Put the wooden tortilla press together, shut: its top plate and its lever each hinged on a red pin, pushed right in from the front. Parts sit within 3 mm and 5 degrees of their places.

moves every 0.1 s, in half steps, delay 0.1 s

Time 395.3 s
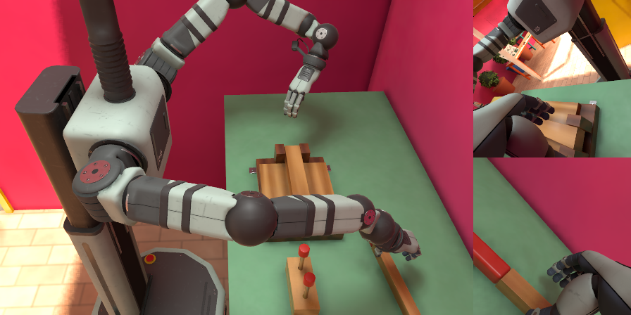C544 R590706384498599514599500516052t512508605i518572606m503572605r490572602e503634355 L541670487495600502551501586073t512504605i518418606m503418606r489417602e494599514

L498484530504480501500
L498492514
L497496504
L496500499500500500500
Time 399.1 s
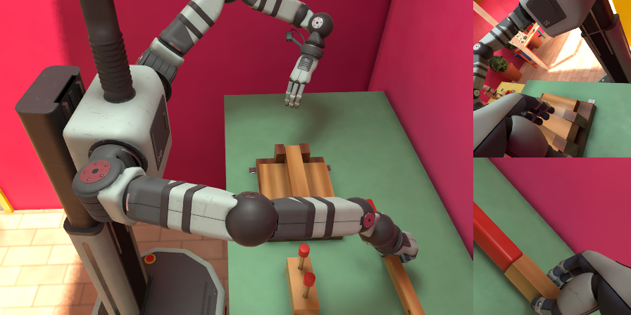C544 R590708384497599515599500516020t514521605i517554606m503554605r490553602e503634355 L541668491495600503543500590073t512504605i518418606m503418606r489417602e491598516

R495496503
R485484520
R474470541502502498500
R461458559502504498500e495474495
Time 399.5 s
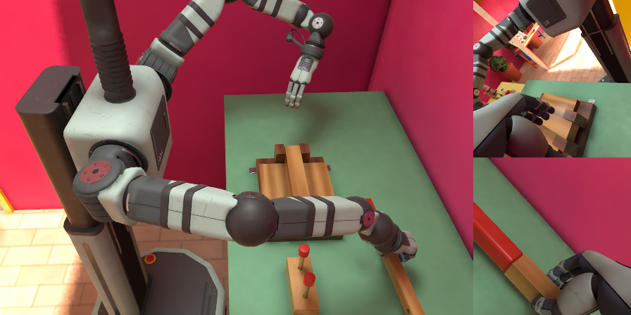C544 R589706387498599515599500516020t513521605i517554606m503554605r490553602e502631354 L541668491495600503543500590073t512504605i518418606m503418606r489417602e491598516

R453452572
R450448578500502498500
R448450577500504498500t499521493
R446450575
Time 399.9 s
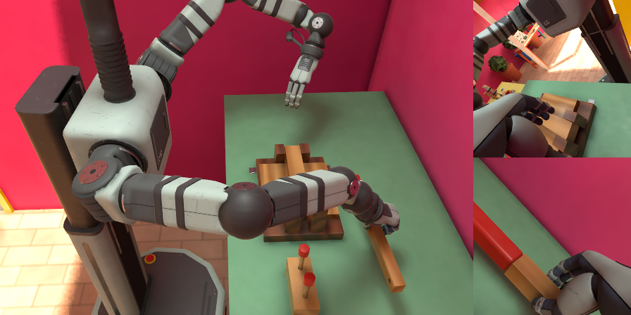C544 R580696402500599516599498513020t513522605i517554606m503554605r490553602e500623354 L541668491495600503543500590073t512504605i518418606m503418606r489417602e491598516

R445448573500502500500
R441448572500502500500
R439450570
R435456571498502500500
